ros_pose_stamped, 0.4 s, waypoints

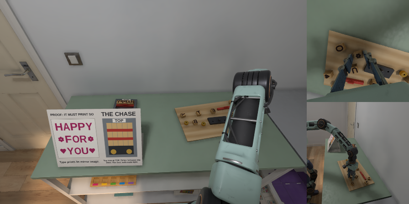R 548 -401 846, -1 0 -100, -64 77 1, 41. Base. Camera 1 133 1567, 71 -2 -71, -3 -100 0
pose: {position: {x: 0.5484, y: -0.4009, z: 0.8463}, orientation: {x: 0.341, y: -0.940, z: -0.003, w: 0.002}}
gripper: {position: 0.0415}
base: {forward: 0.0000, left: 0.0000, turn_left: 0.000}

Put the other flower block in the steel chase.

pose: {position: {x: 0.5477, y: -0.4013, z: 0.8465}, orientation: {x: 0.341, y: -0.940, z: -0.003, w: 0.002}}
gripper: {position: 0.0225}
